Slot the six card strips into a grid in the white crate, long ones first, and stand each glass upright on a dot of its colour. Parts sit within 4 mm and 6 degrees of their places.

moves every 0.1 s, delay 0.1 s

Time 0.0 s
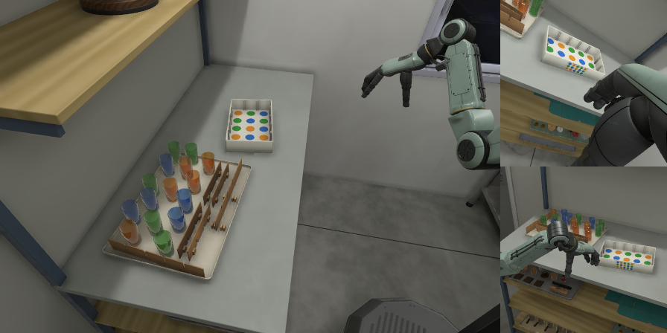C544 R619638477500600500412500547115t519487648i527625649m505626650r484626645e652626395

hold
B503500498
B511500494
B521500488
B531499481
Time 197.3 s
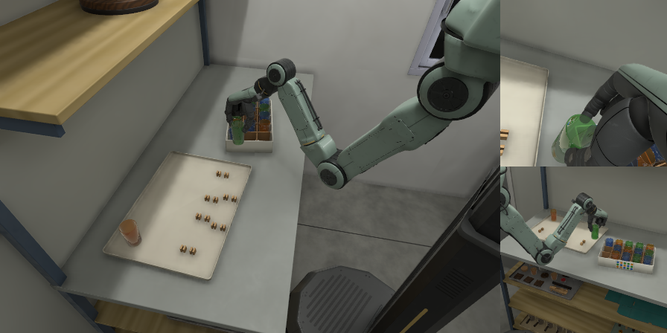C544 R493662472489599490421498561025t519525648i520585650m508554576r487551567e570665415

R521501542501505500500
R517502534501504499500
R510502520
R503500507501501500500
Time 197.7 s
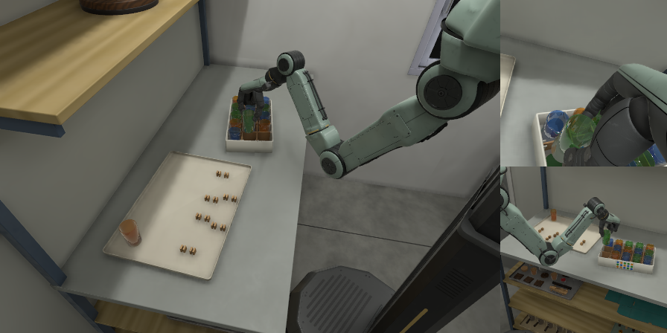C544 R502663489489599490425498567025t520525648i520585650m508554576r487552567e573662424

hold
hold
hold
R500513500
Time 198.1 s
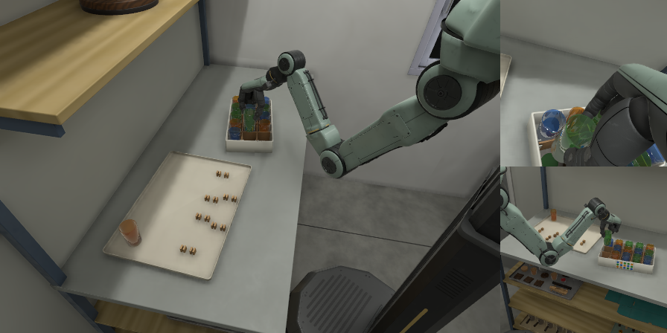C544 R502663490489599491426498567025t520525648i520585650m508554576r487552567e573662424

R501526501499500500500
R501534501
R500535500
R500532499
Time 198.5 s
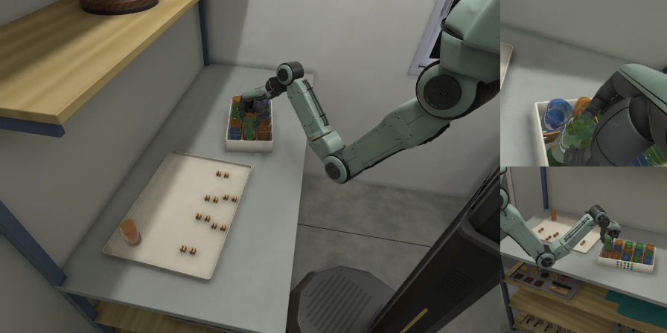C544 R503675490489599490426499567025t520525648i520585650m508554576r487552567e576665421

R500526499
R500517500
R500509500
R500503500
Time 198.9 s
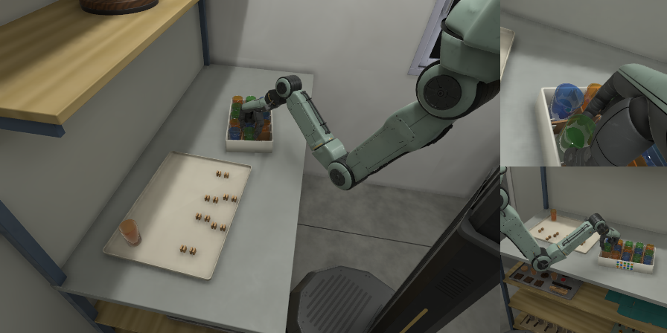C544 R503685490489599490426499567025t520525648i520585650m508554576r487552567e579667416

hold
R500500500
hold
Rt500510499i501491499
Rt500503500i500497500
R500499500t500499500i500501500
hold
Rt500499500i500501500
Rt500499500
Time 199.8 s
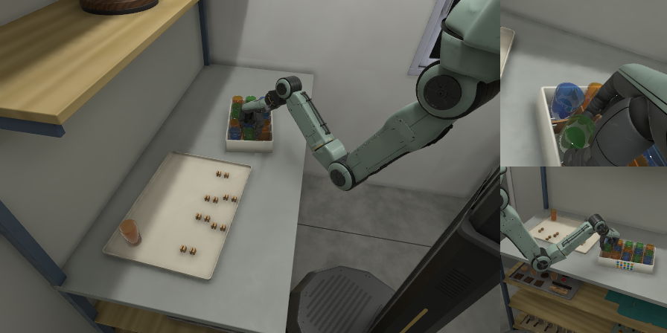C544 R502685490489599490426498567028t520523649i519587650m508554576r487552567e579667416

Rt500497500i500503500
Rt500495500i500506500m500499504r500498503
Ri500506500m500498508r500497507
Rt499497500m500499510r500497508
R499490498i500502500r500498508
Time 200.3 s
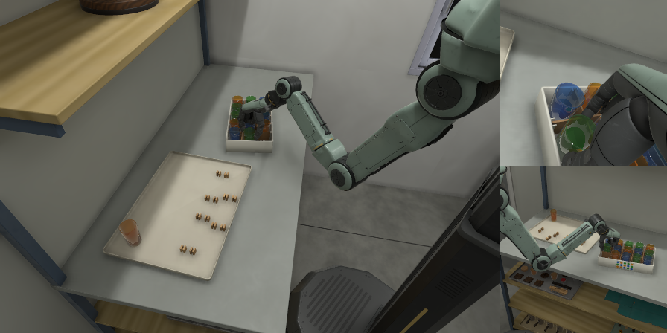C544 R502685490489599490426498567035t520518649i519593650m508552581r487549572e579667416

R496477494m500501506r500500506
R486477481501500499500r500500504
R474486466
R467493458501500499500
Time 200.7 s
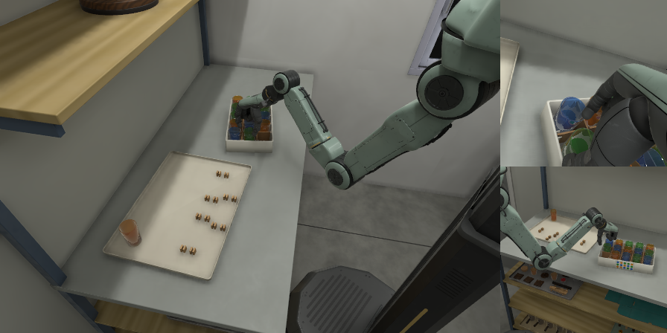C544 R498677484490599491426498567037t519518649i519594650m508553589r487549579e577667416

R466496457501500499500
R466498456501500499500
R467500457501499499500
R466500457501499499500
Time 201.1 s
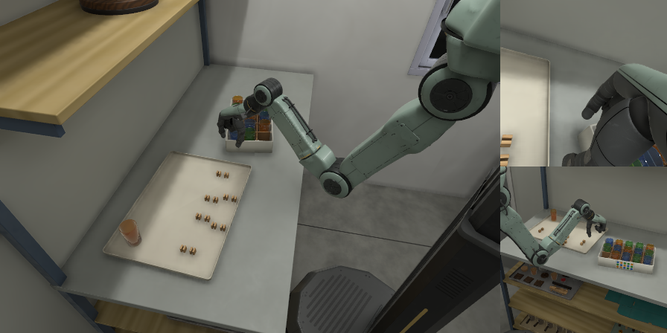C544 R483676465491599493426498567037t519518649i519594650m508553589r487548579e571667409

R466500457
R466500456501500499500
R467500457
R467500457
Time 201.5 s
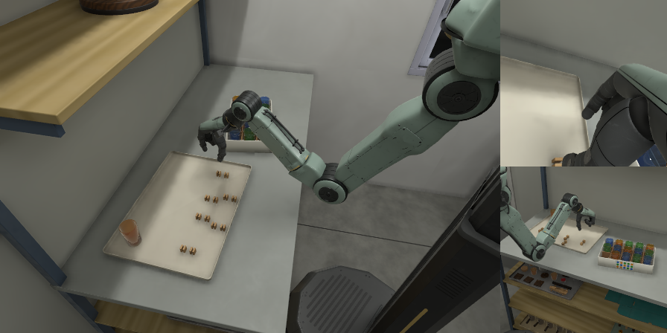C544 R468676445493600495426498567037t519518649i519594650m508553589r487548579e564666402

R467500457501500499500
R466500457
R466500457501500500500
R467500457501500500500
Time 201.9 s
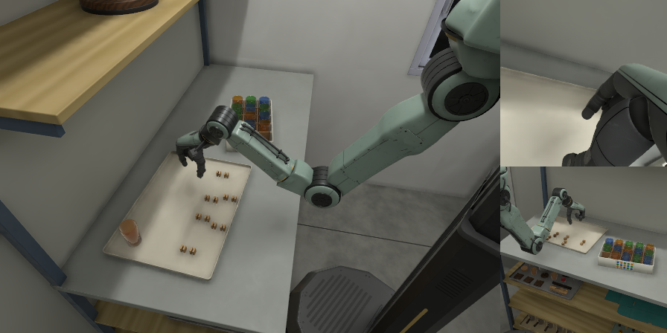C544 R452676426495600497426498567037t519518649i519594650m508553589r487548579e555663395

R467499457501500499500
R466499457
R466500457501499500500
R467500456501499500500
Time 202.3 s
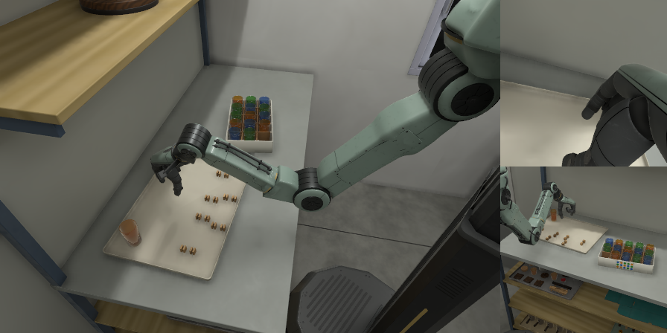C544 R437676407496600498426499567037t519518649i519594650m508553589r487548579e544657387

R467499457501500500500
R467499457501500500500
R467500457501500499500
R471501462
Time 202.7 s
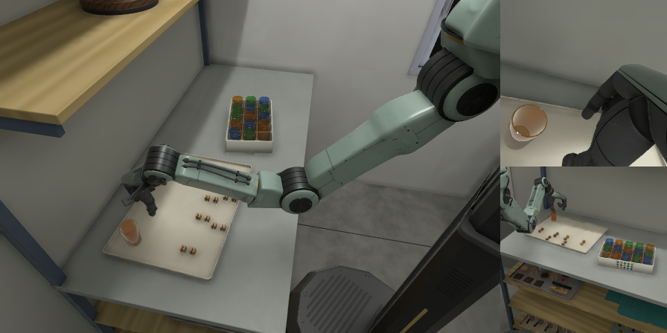C544 R422676387498600500426498567037t519518649i519594650m508553589r487548579e532647378

R477501470501500500500
R486501482
hold
R500500501
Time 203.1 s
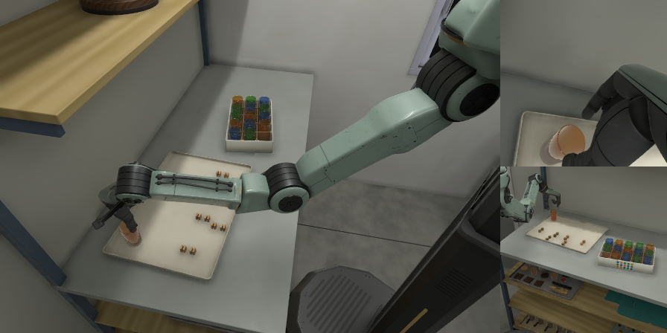C544 R414677376499600502426498567037t519518649i519594650m508553589r487548579e524637371

hold
hold
hold
R500509501
